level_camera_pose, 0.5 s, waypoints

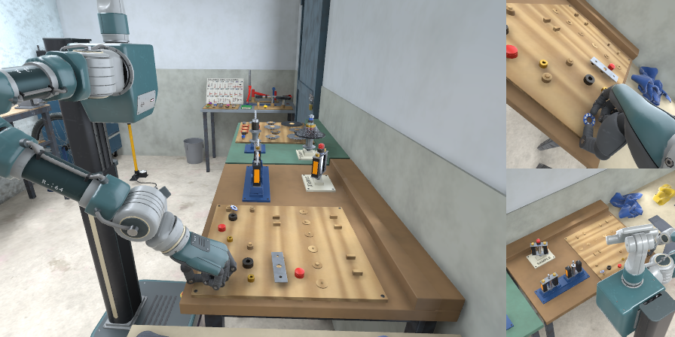R -85 443 457, -1 100 8, 99 0 14, 9, tips 18 29 107, 18 63 108, 7 43 70, -10 40 62, -21 40 56. Base. Camera 440, 0 38 92, 100 -1 0
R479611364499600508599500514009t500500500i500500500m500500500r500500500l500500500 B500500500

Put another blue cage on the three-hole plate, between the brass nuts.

R479607365499600508599500514000t500507497i501491496m500500495r500500496l500501497
